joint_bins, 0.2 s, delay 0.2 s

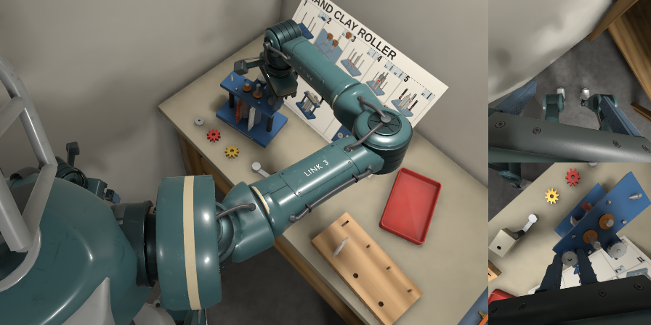R joints 92 67 -103 93 -90 79 -81, 461 -397 161, 0 0 -100, 96 28 0, 26. L joints -1 9 -41 122 1 -106 30, 295 62 21, 17 -3 -99, -21 -98 -1, 110. Torso joints 412. Base. Camera -110 -255 981, 44 -6 -89, -8 -100 3

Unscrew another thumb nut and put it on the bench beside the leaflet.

129 127 126 127 129 128 43 52 128 128 128 128 128 128 128 255 128 128 128 128
